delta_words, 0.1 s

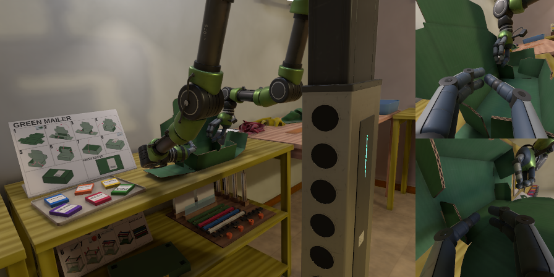R 3 274 1293, -62 61 -49, -48 -79 -38, 14, tips 0 -17 146, 12 14 146, -12 14 146. L -102 261 1153, 29 -11 95, 90 37 -24, 0, tips 0 8 144, 12 -8 145, -12 -8 146. Base. Camera 373, -1 21 98, 100 7 0

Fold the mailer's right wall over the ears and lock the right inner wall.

R down 10 near 2 tipnear 1 open 19t500482503i500500500m500500500 L left 19 down 25 away 27 tipnear 9 ccw 6 tipright 5t500497499i500503499m500503499 B500500500
